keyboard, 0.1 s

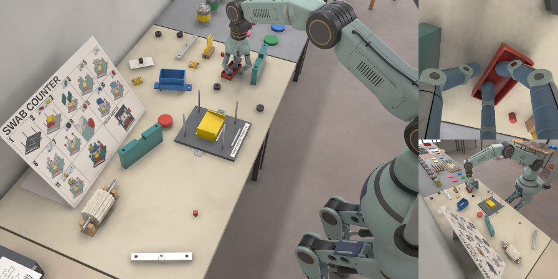R 118 990 1164, 0 100 0, -86 1 51, 23, tips 0 -20 147, 17 10 147, -17 10 147. Base. Camera 1013, 2 77 64, 100 -2 0

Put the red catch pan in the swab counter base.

-
